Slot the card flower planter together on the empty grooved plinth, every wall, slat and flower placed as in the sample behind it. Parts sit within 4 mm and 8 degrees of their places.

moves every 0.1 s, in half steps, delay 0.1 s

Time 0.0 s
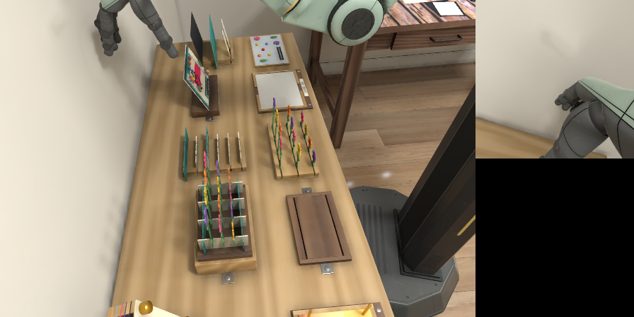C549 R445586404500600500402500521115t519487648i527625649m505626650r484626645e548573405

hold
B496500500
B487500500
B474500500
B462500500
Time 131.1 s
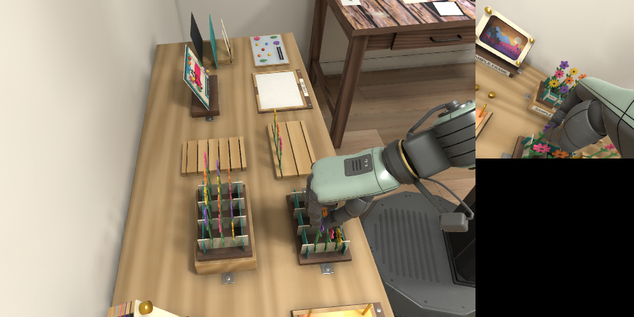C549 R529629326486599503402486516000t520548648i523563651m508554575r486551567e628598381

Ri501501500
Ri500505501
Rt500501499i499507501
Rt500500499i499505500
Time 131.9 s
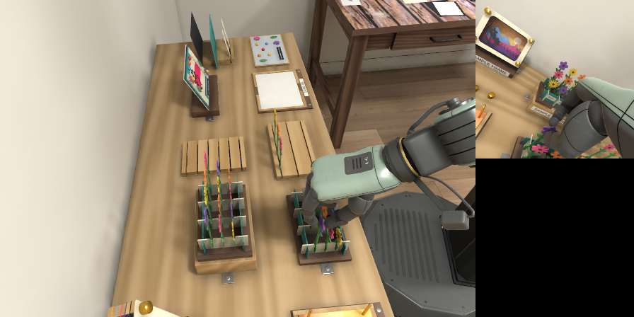C549 R529626327486599503402486516004t520540648i522574649m508552581r486550571e628598381

R493442538m500500503r500499506
R487452566t500501500i500497501m500500503r500500504
R483470591498500499500
R480486604m500500503
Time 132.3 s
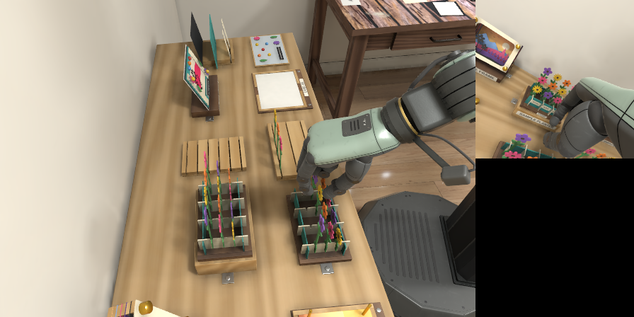C549 R527615337486599502402486516004t520540649i521573650m508552587r486548579e627598382

R481496606500498500500m500500502
R482502605501498498500
R480502604
R480504604500500500500
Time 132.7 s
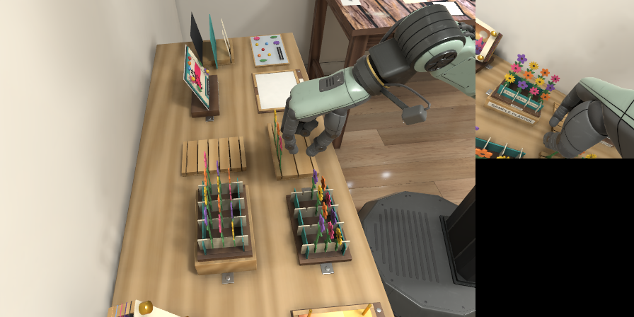C549 R523614360488599501402488515004t520540649i521573650m508552589r486548579e630600391

R479506605
R482510605500500500500
R482512605
R482518602
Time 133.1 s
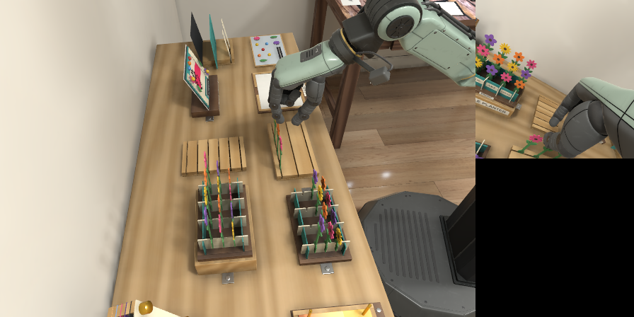C549 R519616384488599500402488514004t520540649i521573650m508552589r486548579e632600396

R481526599500500500500
R486534580
R489540550
R496532522
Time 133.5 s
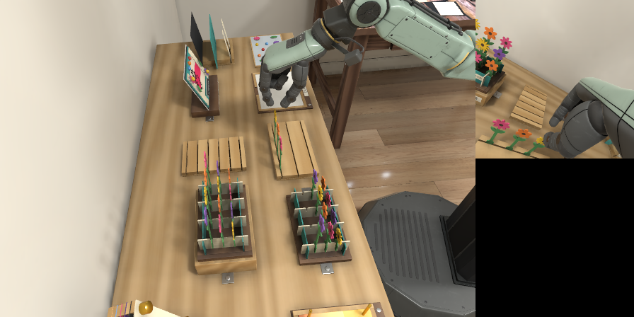C549 R515622403488599500402489514004t520540649i521573650m508552589r486548579e632600399

R499514507
hold
hold
R501508498
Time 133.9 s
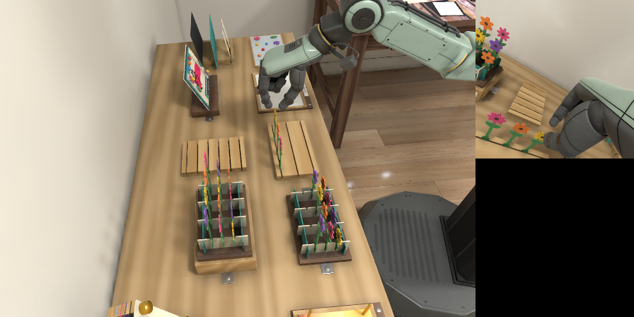C549 R515626405488599500402488514004t520540649i521573650m508552589r486548579e633600399

R501518498
R500526500
R500530500t499501500i500497500
R500526500t500504500i501494500
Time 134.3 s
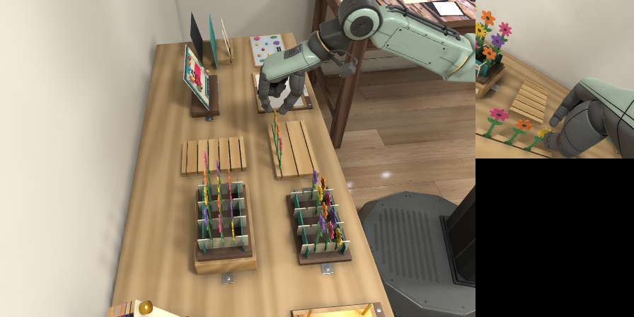C549 R515630405488599500402488514004t520540649i521573650m508552589r486548579e634600399

R500518500i501494500
R500508500t500505500i501494500
Rt500504500i501494500
Rt499504500
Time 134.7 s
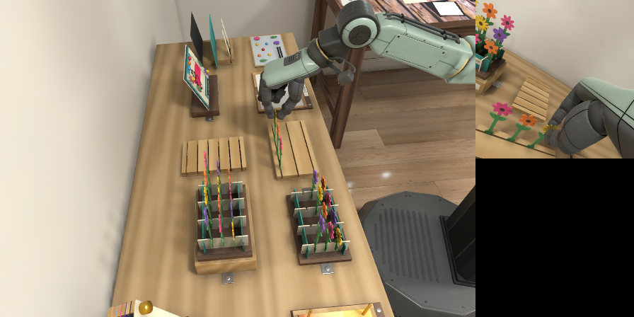C549 R515633405488599500402488514000t520545649i522566651m508552589r486548579e635601399

R500500500t500504500i500497499
Rt500504499i500495499
R500498500t501510496i501491497m500500497r500500497
R500492500t502516494i503485495m500500496r500500496
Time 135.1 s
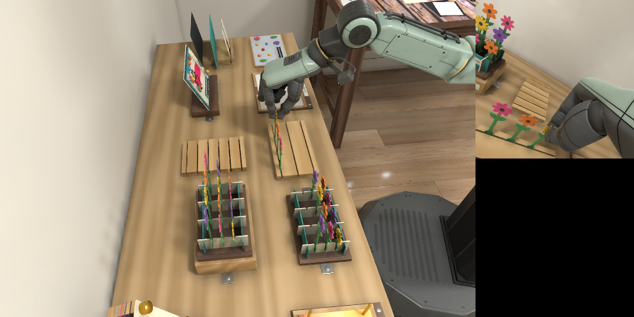C549 R515633405488599500402488514000t519546649i522563651m508552589r486548579e635601399

R500476500i503484494
R501460498m500500496r500500497
R509440492m500500496r500500497
R522426482m500500496r500500497
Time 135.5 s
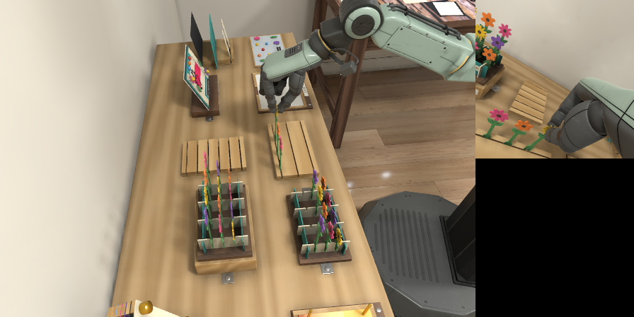C549 R515627404488599500402488514000t520547648i523562650m508552584r486548574e634600399

R537428465501498498500m500500496r500501497
R548438448m500500496r500501497
R542452429
R531464415498500499500m500501497r500501497
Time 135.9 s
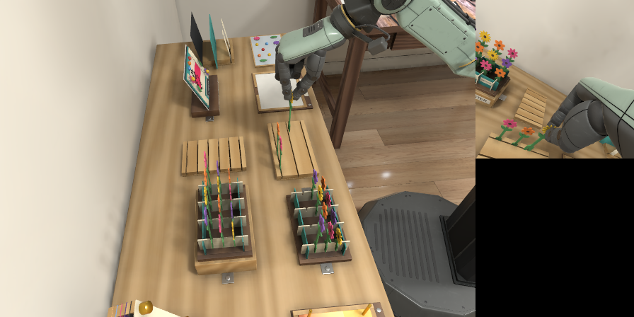C549 R523611395488599501402488514000t520547648i523562650m508552578r486549571e635601398

R520474406
R512478400
R507482399m500501499r500502499
R506486401
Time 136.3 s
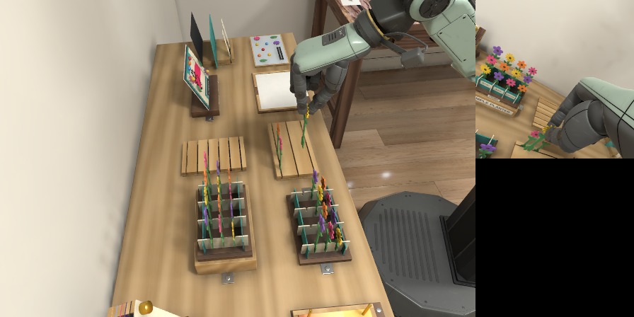C549 R527606375488599501402488514000t520547648i523562650m508553576r486550568e634600395

R503490401
R503498401
R502510403
R501526407t503515495
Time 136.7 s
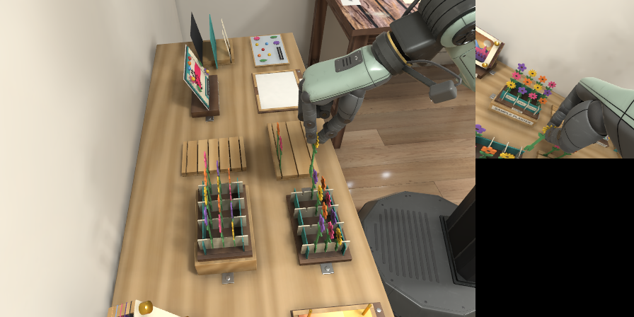C549 R528604353488599501402488514000t520547648i523562650m508554575r486552567e628599389

R503550424
R503566444
R502564468
R501550488
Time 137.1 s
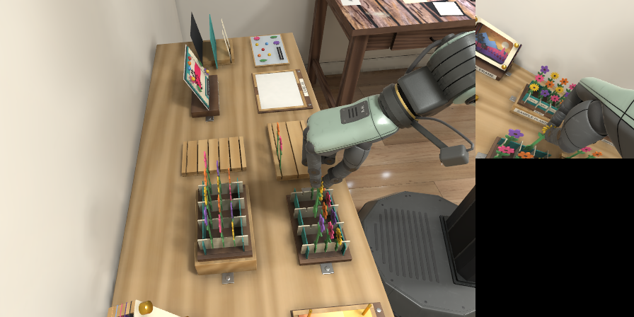C549 R529616337488599501402488514000t520547648i523562650m508554575r486552567e627598384

R500528500
hold
hold
hold
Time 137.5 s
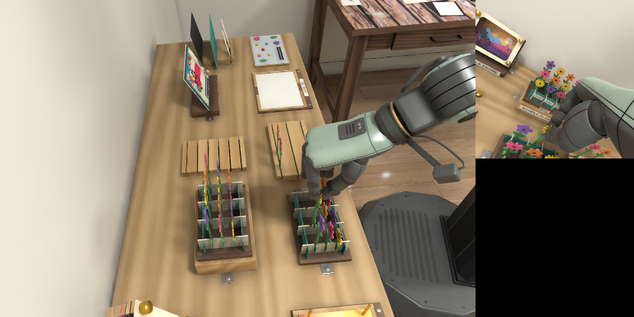C549 R528621337488599500402488514000t520547648i523562650m508554575r486552567e629599385

R499500502502502501500
R496502502502504504500
R497506500
R500512500500502500500
R500514500
